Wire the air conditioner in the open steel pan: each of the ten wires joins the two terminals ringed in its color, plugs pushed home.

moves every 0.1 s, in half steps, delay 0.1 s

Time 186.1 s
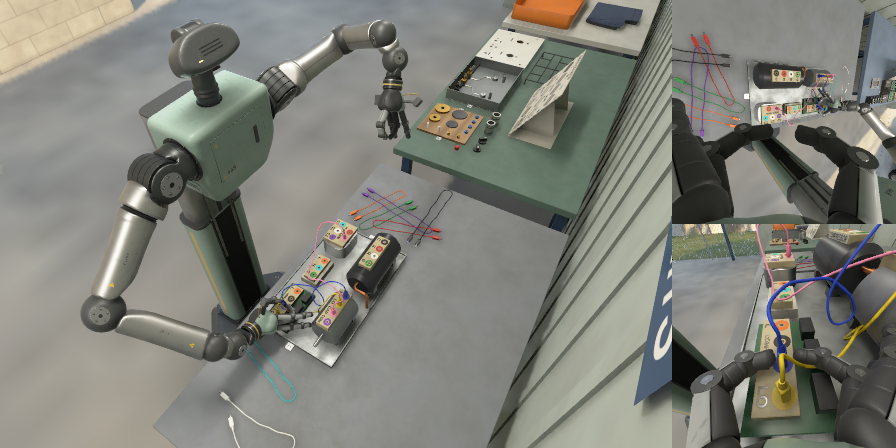C550 R444800429554534577583498444018t500482629i523602629m500517630r477602630e344728383 L529708516491582444446448434022t500521629i523397629m500481630r477400632e498675614

R498466502
hold
hold
Rt500501500m500499500
Rt500505500m500495500
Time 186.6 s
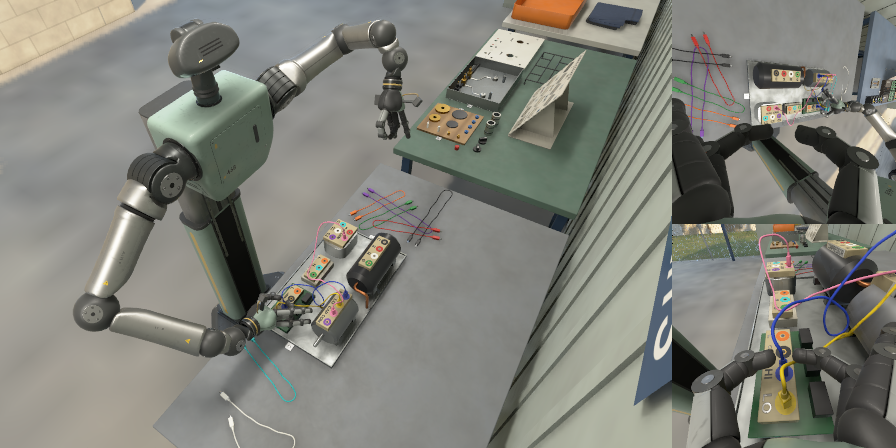C550 R444795429554534577583498444017t500482629i523603629m500516630r477603629e342724382 L529708516491582444446448434022t500521629i523397629m500481630r477400632e498675614

hold
R498498500m500495500
Rt500504500m500495500
Rm500495500
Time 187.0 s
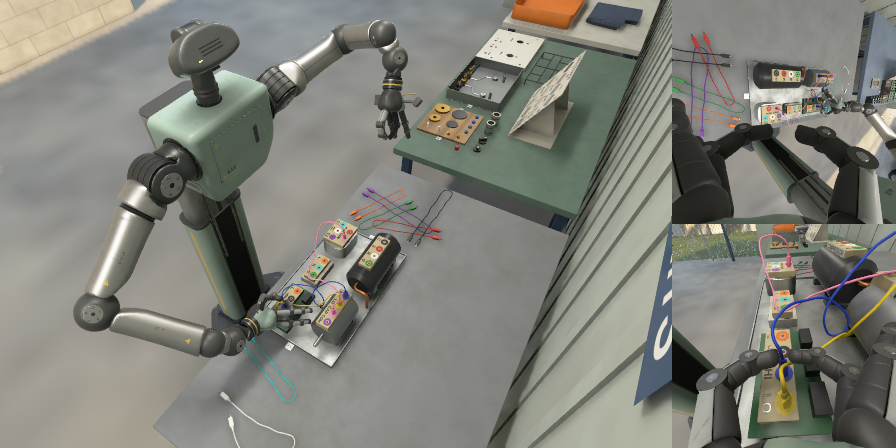C550 R444795429554534577583498444008t500486629i523602629m500511630r477603629e342724382 L529708516491582444446448434022t500521629i523397629m500481630r477400632e498675614

Rt500503500m500495500
Rt500504500m500495500
Rt500504500m500495500
R498504502t500505500m500495500
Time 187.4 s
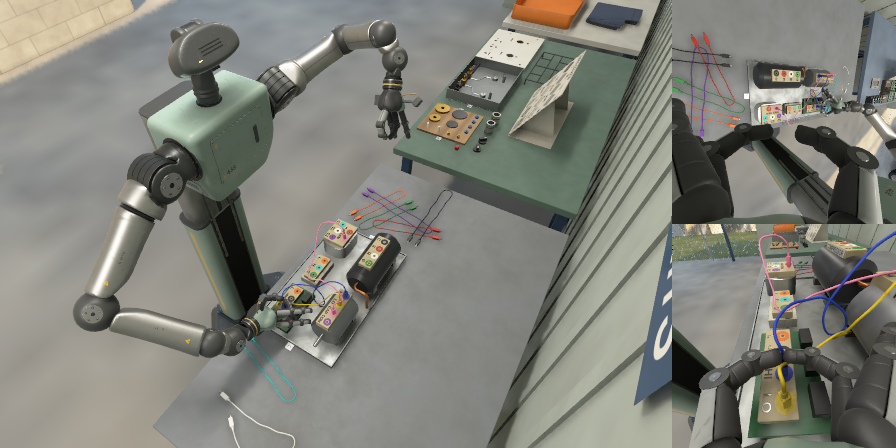C550 R444795429554534577583498444000t500489630i523602629m500506631r477603629e342724382 L529708516491582444446448434022t500521629i523397629m500481630r477400632e498675614

R500508502t500500499m500494499
R500512502t500504497m500493496r500499501
R498518500t500513490i500497502m500480485r500495504
R496522500t500521484i500494505m500472473r500494505
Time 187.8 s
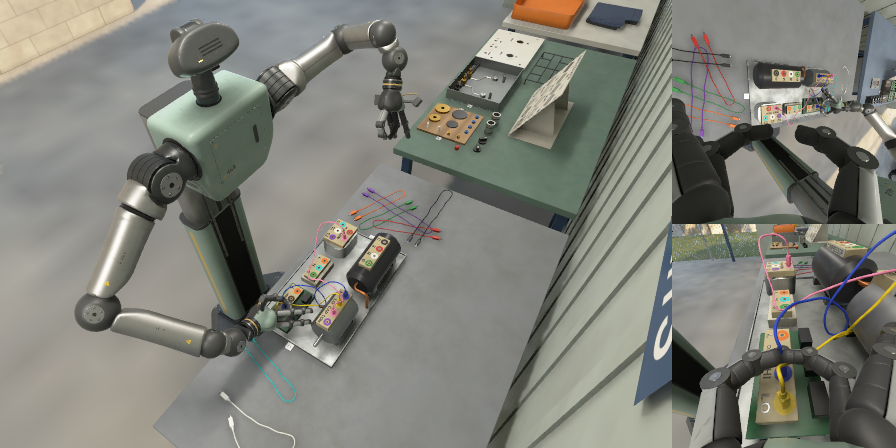C550 R444796429554534577583497444000t500490629i523602629m500504630r477602629e343725382 L529708516491582444446448434022t500521629i523397629m500481630r477400632e498675614

R496526500t500522483i500494505m500470471r500494505
R494528498i500494505m500471473r500494505
R494532496t500519486i500494505r500494505
Ri500493505r500493505
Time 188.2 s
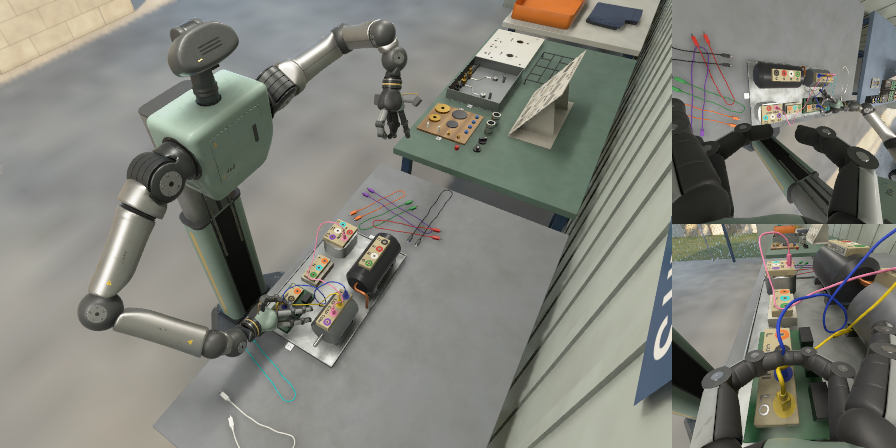C550 R444797429554533577583497444000t500493626i523595635m500503628r477595635e344726383 L529708516491582443446448434022t500521629i523397629m500481630r477400632e498675614

Ri500493505r500493504
Ri500496503r500493504
Ri500496502r500493504
R494530496i500499501r500493504
